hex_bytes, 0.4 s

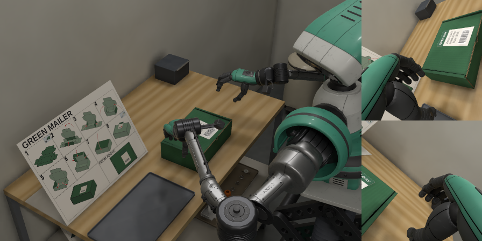R 172 1009 1505, -46 87 18, -82 -49 29, 60, tips 15 9 124, 21 84 125, 4 84 125, -12 85 122, -27 87 109. L -3 988 1177, -4 99 16, 22 16 -96, 59, tips 14 -10 124, 21 -84 125, 4 -84 125, -13 -85 122, -27 -87 109. Base. Camera 1954, 0 60 80, 100 1 0

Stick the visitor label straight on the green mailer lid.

done
